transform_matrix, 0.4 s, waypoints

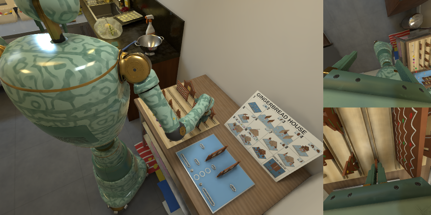R 138 -580 52, 0 0 -100, 50 -86 0, 6. L 347 223 520, 0 0 -100, 0 -100 0, 110. Base. Camera -477 -337 942, 64 0 -77, 4 -100 3
right matrix: 0.865 0.502 -0.004 0.138 0.502 -0.865 0.002 -0.580 -0.002 -0.004 -1.000 0.052; gripper: 0.006
left matrix: 1.000 0.001 0.000 0.347 0.001 -1.000 -0.001 0.223 0.000 0.001 -1.000 0.520; gripper: 0.110
base: 0.000 0.000 0.000

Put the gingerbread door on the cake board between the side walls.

right matrix: 0.865 0.501 -0.004 0.137 0.501 -0.865 0.001 -0.580 -0.003 -0.003 -1.000 0.080; gripper: 0.007
